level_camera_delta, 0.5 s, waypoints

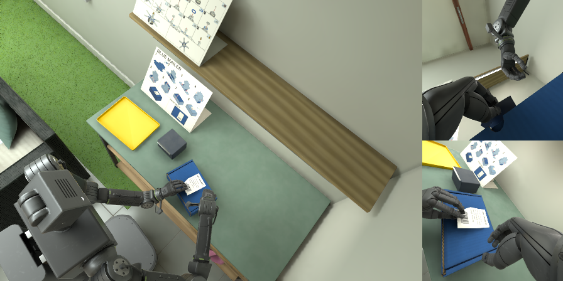R 129 1348 322, -9 99 -9, 29 12 95, 20, tips 13 23 104, 18 56 105, 3 55 105, -10 56 102, -23 57 92. L 44 1398 392, 92 24 31, -22 97 -9, 0, tips 13 -33 104, 18 -42 105, 4 -42 105, -10 -37 101, -23 -40 92. Base. Camera 1505, 11 90 42, 99 -12 0

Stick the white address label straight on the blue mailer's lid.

R500500500500500500501t500500500i500500501m500500500r500500500l500500500 L498505499499500503501t502490497i499508498m500502498r500500500l500500500
